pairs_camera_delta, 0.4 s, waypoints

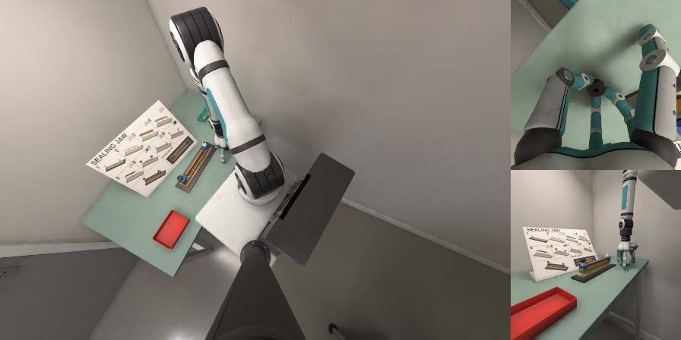R -173 -134 1026, 0 36 93, -90 -40 16, 24, tips 0 -20 146, 90 -29 145, 12 17 146, -11 16 146, -89 -29 145. Base. Camera 927, 0 -36 -93

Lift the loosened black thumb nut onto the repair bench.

position x=+0 y=+0 z=+0 grip=+4 thumb thumb_x=+0 thumb_y=-2 thumb_z=+0 index index_x=-1 index_y=+0 index_z=+0 middle middle_x=+2 middle_y=+2 middle_z=+0 ring ring_x=-2 ring_y=+2 ring_z=+0 little little_x=+0 little_y=+0 little_z=+0 | base forward=+0 left=+0 turn_left=+0.0
